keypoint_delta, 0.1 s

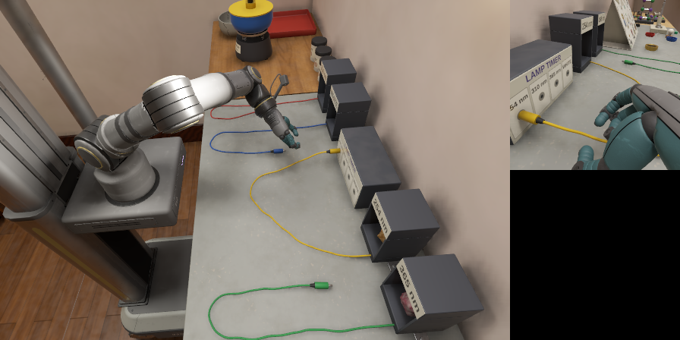R 87 562 582, 66 75 1, 2 0 -100, 16, tips 14 19 91, 14 59 92, 6 36 62. Base. Camera 631, -5 76 65, 100 6 0

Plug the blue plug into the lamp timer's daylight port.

R442513516504498496504497505t500500500i500500500m500501499 B500500500
